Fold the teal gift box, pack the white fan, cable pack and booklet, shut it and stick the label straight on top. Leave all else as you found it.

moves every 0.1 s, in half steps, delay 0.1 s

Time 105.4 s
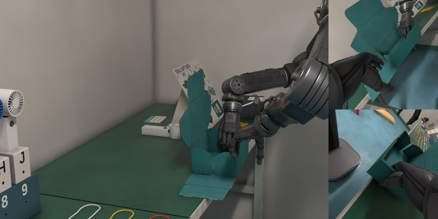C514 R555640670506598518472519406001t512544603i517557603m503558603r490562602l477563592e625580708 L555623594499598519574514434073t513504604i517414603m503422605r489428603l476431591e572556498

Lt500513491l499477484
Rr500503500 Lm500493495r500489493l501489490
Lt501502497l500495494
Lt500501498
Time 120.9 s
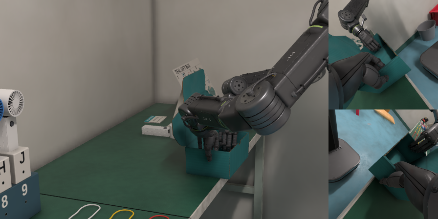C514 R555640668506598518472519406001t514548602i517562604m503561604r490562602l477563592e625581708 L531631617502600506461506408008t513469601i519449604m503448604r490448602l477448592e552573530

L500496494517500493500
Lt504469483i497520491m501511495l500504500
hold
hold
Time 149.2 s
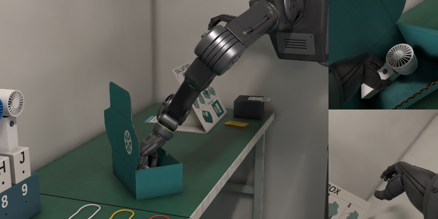C514 R549557791436570531438429534036t512515605i518563605m503564605r490564602l477566592e659574760 L483637605500600500593500536030t513481604i517439605m503439605r489439602l477438592e532545561

hold
L502500499
L502504499
L502508499
L503510500
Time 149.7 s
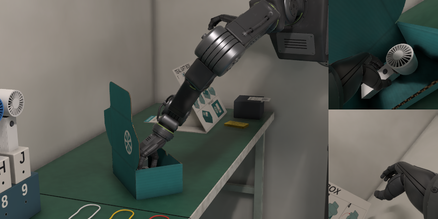C514 R549557791436570531438429534036t512515605i518563605m503564605r490564602l477566592e659574760 L483638605500600500593500536030t513481604i517439605m503439605r489439602l477438592e532545561

L503512500
L503512500
L502510499
L502510499
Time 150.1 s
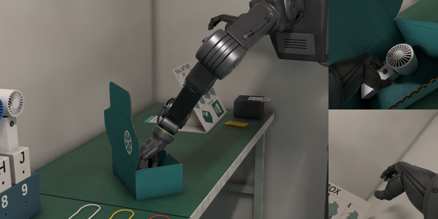C514 R549557791436570531438429534036t512515605i518563605m503564605r490564602l477566592e659574760 L483640605500600500593500536030t513481604i517439605m503439605r489439602l477438592e532547562

L500510500
L502498499
hold
hold
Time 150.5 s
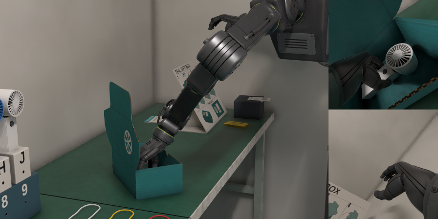C514 R549557791436570531438429534036t512515605i518563605m503564605r490564602l477566592e659574760 L483641605500600500593500536030t513481604i517439605m503439605r489439602l477438592e533548562

Lr500504500l501501500
L503498500
hold
Lt502470489i500518495m500509498
Lt500486497i500508498m500504499r500502500
Lt500501500i500499500m501500500r500499500l500499500
Lm500499500
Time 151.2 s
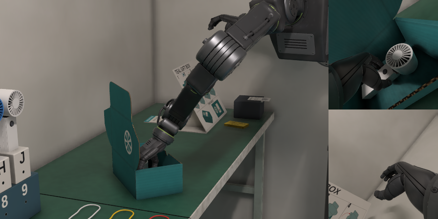C514 R549557791436570531438429534036t512515605i518563605m503564605r490564602l477566592e659574760 L483641605500600500593500536031t513482604i517438605m503438605r489438603l478439592e532548562

Lt500501500i500498500m500498500r500498500l500498500
Lt500501500i500498500m500498500r500497500l500497500
Lt500503500i500496500m500496500r500496500l500495500
Lt500506500i500496500m500496500
Lt500504500i501498500m500498500l499498500
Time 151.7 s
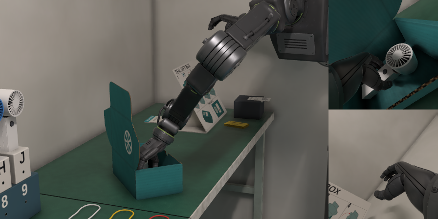C514 R549557791436570531438429534036t512515605i518563605m503564605r490564602l477566592e659574760 L483641605500600500593500536039t513486604i517434605m503434605r489434603l478434592e532548562

Lt500501500i501501500m500501500r500500499l499499500
hold
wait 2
L501484502
L501460502
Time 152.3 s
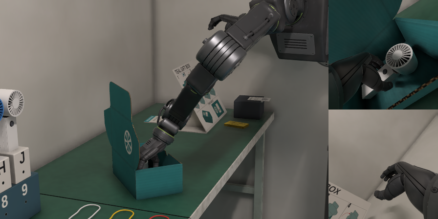C514 R549557791436570531438429534036t512515605i518563605m503564605r490564602l477566592e659574760 L483641605500600500593500536041t513488604i518434605m503434605r489434602l477432592e532548562

L503428500
L502402499498498501500
L503380500
L504370502
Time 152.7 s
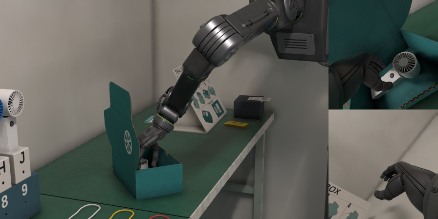C514 R549557791436570531438429534036t512515605i518563605m503564605r490564602l477566592e659574760 L483629605499600500593500537041t513488604i518434605m503434605r489434602l477432592e530540560

L506392501
L506432501
hold
hold
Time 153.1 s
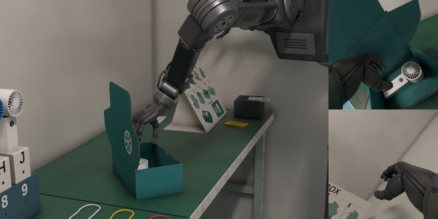C514 R549557791436570531438429534036t512515605i518563605m503564605r490564602l477566592e659574760 L483614605499600500593501537041t513488604i518434605m503434605r489434602l477432592e527521561

hold
hold
L521492539500520500500t499501500i500499500m500499500r500499500l500499500
L540488580500538500500t499506500i500493500m500493500r500493500l500493500
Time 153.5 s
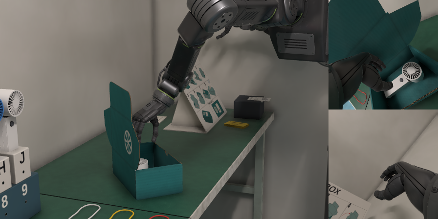C514 R549557791436570531438429534036t512515605i518563605m503564605r490564602l477566592e659574760 L483613605500600500593500537041t513488604i518434605m503434605r489434602l477432592e527519561

L556486612500552500500t500512500i500488500m500488500r500488500l500489498
L563488625500558500500t500511500i500489500m500489500r501489500l500491498
L563488629500560500500l500495498
L565488631500562500500r500498500l500497499
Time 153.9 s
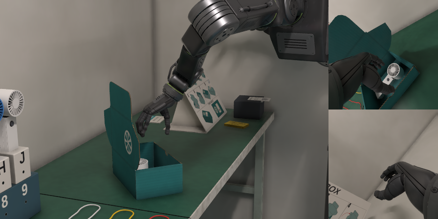C514 R549557791436570531438429534036t512515605i518563605m503564605r490564602l477566592e659574760 L491612622500600499599500510063t513499605i518422605m503423605r489422602l477422591e528527561

L566490630503562500500
L566492630503562500500
L568494629503562500500
L568498629500562500500
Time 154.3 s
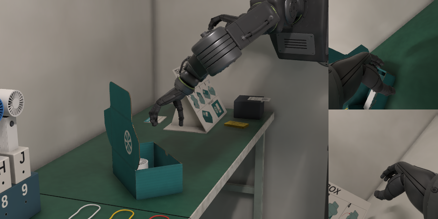C514 R549557791436570531438429534036t512515605i518563605m503564605r490564602l477566592e659574760 L501610643500600499597500477066t513500604i518421605m503422605r489421602l477420590e530546563

L572502628502562499500
L574506627502562499500e494594578
L575510626502562499500e492582585
L577512624503562500500
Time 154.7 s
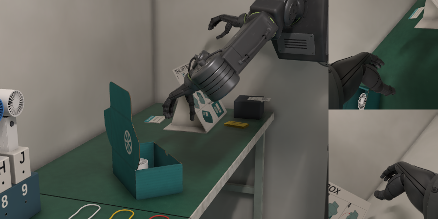C514 R549557791436570531438429534036t512515605i518563605m503564605r490564602l477566592e659574760 L512611663500600499584500446066t513500604i518421605m503422605r489421602l477420590e530564573

L579516623502562499500
L579520620502562499500
L581524619502562499500
L582526618502562499500
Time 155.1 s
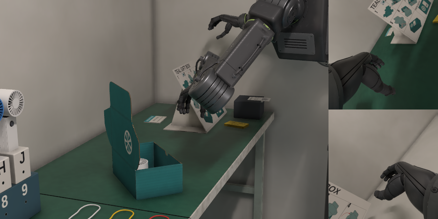C514 R549557791436570531438429534036t512515605i518563605m503564605r490564602l477566592e659574760 L524614683500600499561499421066t513500604i518421605m503422605r489421602l477420590e529575588

L581528616502562499500
L581528616502562499500
L580530618502562499500e493520613
L580530618502562499500e494512618
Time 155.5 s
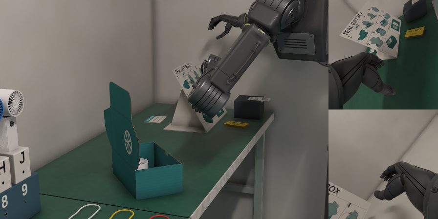C514 R549557791436570531438429534036t512515605i518563605m503564605r490564602l477566592e659574760 L536618702500600499530499405066t513500605i518421605m503422605r489421602l477420590e529582605

L580530618502560499500e497504623
L577528617502560499500
L575528618502560499500
L575528618502560499500
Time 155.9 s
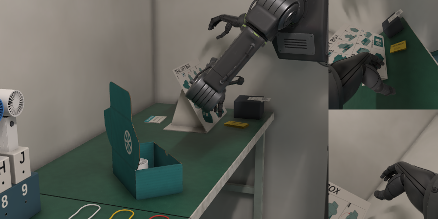C514 R549557791436570531438429534036t512515605i518563605m503564605r490564602l477566592e659574760 L549623722499600499497499400066t513500605i518421605m503422605r489421602l477420590e528584624

L574528620502560499500
L572528618502560499500
L572530618502562499500
L568532611502558499500e554448644
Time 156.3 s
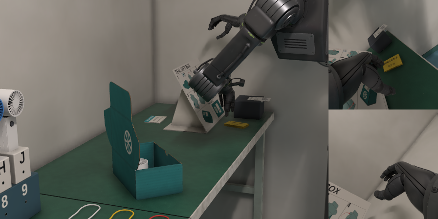C514 R549557791436570531438429534036t512515605i518563605m503564605r490564602l477566592e659574760 L560628741499600499463499407066t513500605i518421605m503422605r489421602l477420590e531581646

L548524581502542499500e543454607
Le524468561
hold
L501500502
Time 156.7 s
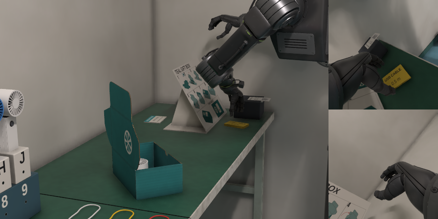C514 R549557791436570531438429534036t512515605i518563605m503564605r490564602l477566592e659575760 L568631754500600499443499418066t513500605i518421605m503422605r489421602l477420590e538574664

hold
hold
L502524496e505500504
L501546494e510500507
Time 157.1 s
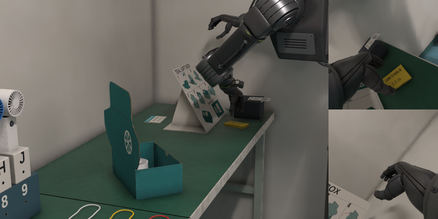C514 R549557791436570531438429534036t512515605i518563605m503564605r490564602l477566592e659574760 L568632755500600500443499418066t513500605i518421605m503422605r489421602l477420590e538573665

L501556494e516504508
L499552496e521506509
L499544496
L500536497
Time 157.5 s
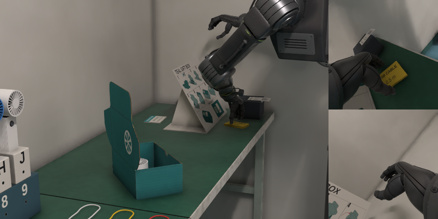C514 R549557791436570531438429534036t512515605i518563605m503564605r490564602l477566592e659575760 L568640754500600499443499418066t513500605i518421605m503422605r489421602l477420590e540574666

L499524496
hold
hold
hold
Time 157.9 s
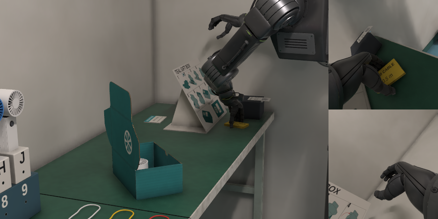C514 R549557791436570531438429534036t512515605i518563605m503564605r490564602l477566592e659574760 L568643754500600500443500418066t513500605i518421605m503422605r489421602l477420590e542575667

Lm501499501
hold
Lt500497500i500503500m500503501r500503500l500502501
Lt500491500i500509500m500509501r500509500l500508502
Lt500488500i500512500m500513501r500512500l500511502
Lt500488500i500511500r500507500l500507501
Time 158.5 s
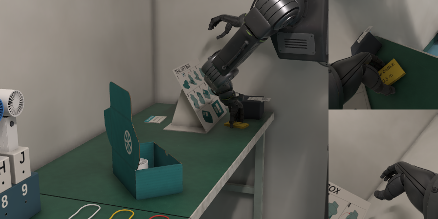C514 R549557791436570531438429534036t512515605i518563605m503564605r490564602l477566592e659574760 L568643754500600501443501418059t513497604i518427605m503423605r489427602l477426592e542575667

Lt500495500i500505500m500511500r500505500l500504500
Lt500501500i500499500m500505500r500503500l500503500
Lm500505500
Lt500498500i500502500m501500500r501500500l500503500
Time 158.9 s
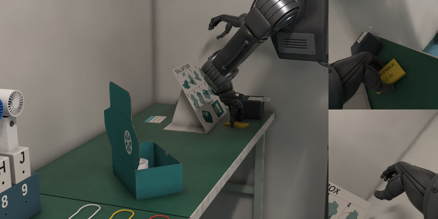C514 R549557791436570531438429534036t512515605i518563605m503564605r490564602l477566592e659574760 L568643754500600500443500418049t513493604i518432605m503431605r489433602l477433592e543575667

Lt500491500i500505500m500502500r500501500
Lt500485499i500508500m500504500r500502500
Lt501483498i499509499
Li499511498m500504499l500501500
Lt500485498m500505499l500502500
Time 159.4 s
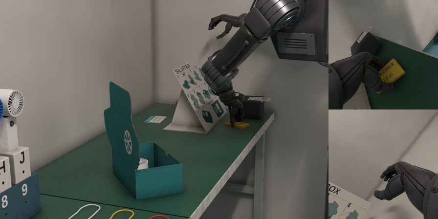C514 R549557791436570531438429534036t512515605i518563605m503564605r490564602l477566592e659574760 L568643754500600500443500418045t513490604i518432605m503432605r489432602l477435592e542575667

Li500511499r501503499
L499506496
hold
hold
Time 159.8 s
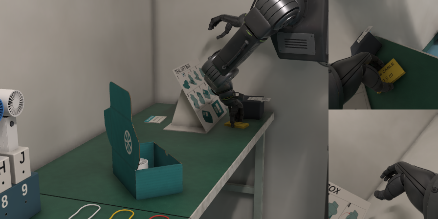C514 R549557791436570531438429534036t512515605i518563605m503564605r490564602l477566592e659574760 L568643754500600500443500418045t513490604i517433605m503432605r490433602l477437592e543575667

L499496496
L499482496
L499456496
L499432491500496500500
L487430468500484500500
